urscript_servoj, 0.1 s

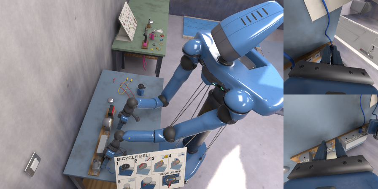R joints -11 18 106 3 -98 43, 601 -100 95, 43 14 -89, 44 83 34, 29. L joints -19 41 48 -45 -64 -6, 772 121 49, 62 45 -64, 32 60 73, 10. Torso joints 613. Base. Camera 771 560 1281, -28 -58 -77, -94 35 7
servoj([-0.1983, 0.3214, 1.8541, 0.0490, -1.7044, 0.7590]) # right
rq_move(175) # right
servoj([-0.3392, 0.7240, 0.8462, -0.7789, -1.1155, -0.1122]) # left
rq_move(227) # left
set_torso([0.613])
set_base([0.000, 0.000, 0.0000])

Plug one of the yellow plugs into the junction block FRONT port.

servoj([-0.1990, 0.3195, 1.8583, 0.0483, -1.7056, 0.7594]) # right
servoj([-0.3404, 0.7122, 0.8704, -0.7754, -1.1254, -0.1207]) # left
rq_move(191) # left
